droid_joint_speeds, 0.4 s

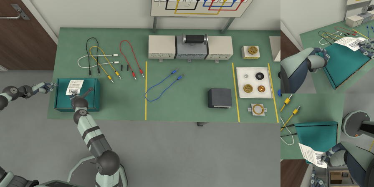R joints 134 2 52 78 24 -37 143, 577 100 215, 56 75 -36, -34 -19 -92, 0, tips 14 36 104, 18 42 105, 3 43 105, -11 39 102. L joints 142 48 41 92 36 -33 -9, 555 225 196, -17 -65 -74, -95 -10 30, 0, tips 28 -65 79, 25 -93 102, 5 -34 54, -8 -32 49. Torso joints 669. Base. Camera 372 -314 1260, 26 6 -96, 22 -98 0

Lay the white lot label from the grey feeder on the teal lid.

[-0.15, -0.06, 0.02, 0.16, -0.03, 0.31, 0.05, 1.00, 0.000, 0.000, 0.000, 0.000, 0.000, 0.000, 0.001, 0.001, -0.001, 0.000, 0.000, 0.000, -0.05, -0.06, 0.00, -0.07, -0.01, -0.04, 0.00, 1.00, 0.000, 0.000, 0.000, 0.000, 0.000, 0.000, 0.000, 0.000, 0.000, 0.000, 0.000, 0.000, 0.000, 0.000, 0.000, 0.000]
